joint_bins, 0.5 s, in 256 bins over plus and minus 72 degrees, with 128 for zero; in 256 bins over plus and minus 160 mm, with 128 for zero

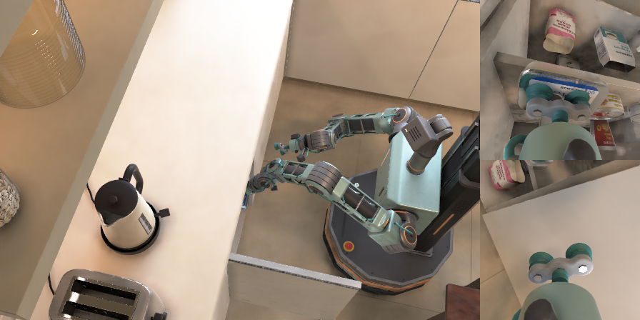R joints 40 19 133 129 -21 101 -63, 551 -90 554, 82 9 -56, 55 6 83, 40. L joints 126 -10 21 90 28 -4 11, 669 113 466, 53 14 -83, -9 99 11, 0. Torso joints 193. Camera 469 954 2368, 11 -46 -88, -97 -23 0

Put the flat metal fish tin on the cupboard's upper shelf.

128 128 128 128 128 128 128 255 111 124 121 87 125 93 114 0 128
